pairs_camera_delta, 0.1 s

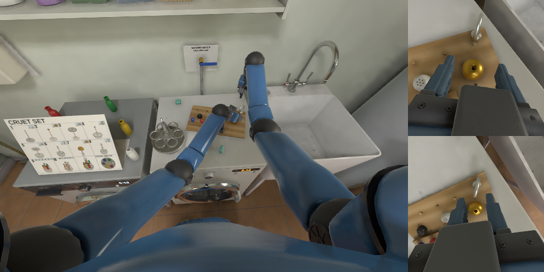R 228 -219 844, 7 42 90, 92 33 -23, 33. L 175 -118 871, 46 -6 89, 77 53 -36, 69. Base. Camera 729, 0 -56 -83

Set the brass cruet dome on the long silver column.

R: position x=-1 y=+0 z=+0 rotation rx=+0.0 ry=+0.1 rz=-0.1 | L: position x=+3 y=-2 z=+1 rotation rx=+0.4 ry=+0.2 rz=+0.4 | base forward=+0 left=+0 turn_left=+0.0
